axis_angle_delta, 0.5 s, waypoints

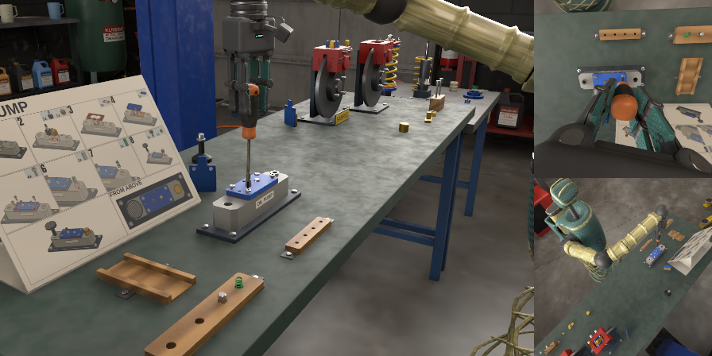R 708 241 249, 1 0 -100, 45 89 0, 31. Camera 326 1094 453, 35 -87 -36, -93 -38 0

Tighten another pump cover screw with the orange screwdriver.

position: 0.1 -0.2 0.0; rotation: -0.01 0.00 1.00 58.7; gripper: 2.3
